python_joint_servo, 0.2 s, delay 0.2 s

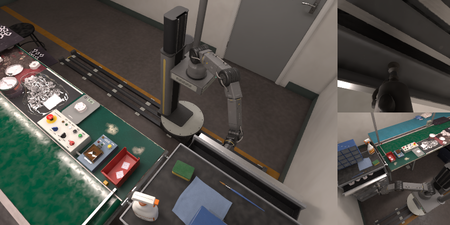R joints 27 71 -4 74 -114 70 110, 547 -480 110, 3 -100 0, 76 2 -65, 40. Torso joints 466. Base. Camera 586 -1063 1192, -34 48 -80, 78 62 4
arm.servo_j([0.480, 1.231, -0.078, 1.289, -1.983, 1.214, 1.912])
arm.gripper.move(0.040)
torso.move(0.466)
base.move(0.000, 0.000, 0.000)

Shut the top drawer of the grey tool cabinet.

arm.servo_j([0.603, 1.355, -0.093, 0.996, -2.012, 1.064, 1.794])
